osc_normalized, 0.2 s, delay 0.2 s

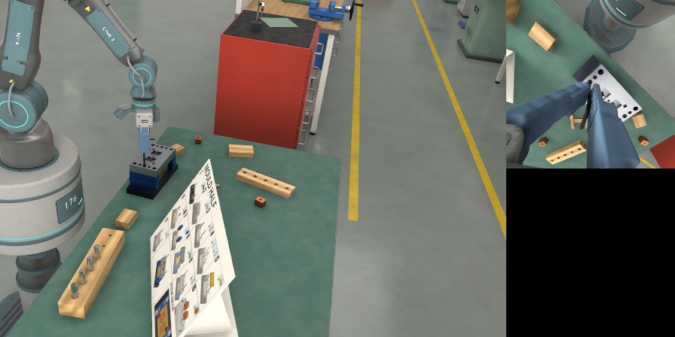R 366 92 152, 0 -2 -100, -45 89 -2, 4. Base. Camera 906 -1093 924, -14 83 -53, 97 23 11

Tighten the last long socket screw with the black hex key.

[0.004, 0.001, 0.001, 0.002, 0.003, -0.336, 1.00, 0.000, 0.000, 0.000]
